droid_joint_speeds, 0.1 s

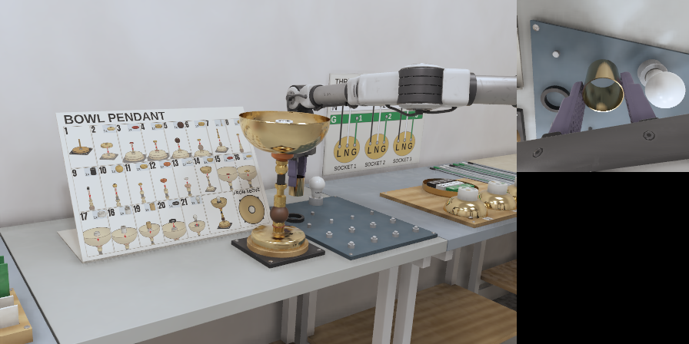R joints -61 91 101 64 84 80 -27, 804 315 79, 0 0 -100, 42 -91 0, 41. Torso joints 650. Base. Camera -249 1183 425, 80 -56 -23, -57 -82 4

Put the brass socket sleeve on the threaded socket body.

[-0.29, 0.29, -0.15, 0.19, -0.16, 0.23, -0.21, 0.72, 0.000, 0.000, 0.000, 0.00]
